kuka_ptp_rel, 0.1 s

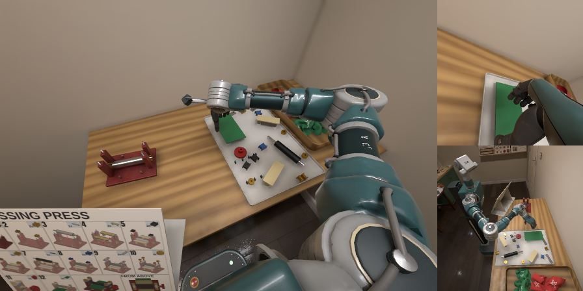R joints 82 54 -89 108 46 -81 84, 578 -219 921, 0 -1 -100, 90 -43 0, 67, tips 15 5 124, 21 88 125, 4 87 125, -12 88 122, -27 87 110. Torso joints 675. Base. Head -23 52. Camera 123 -33 1389, 57 -24 -79, -39 -92 0

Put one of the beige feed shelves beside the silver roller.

PTP_REL {A1 -0.05, A2 2.62, A3 -0.19, A4 -1.05, A5 0.42, A6 1.86, A7 -1.44}
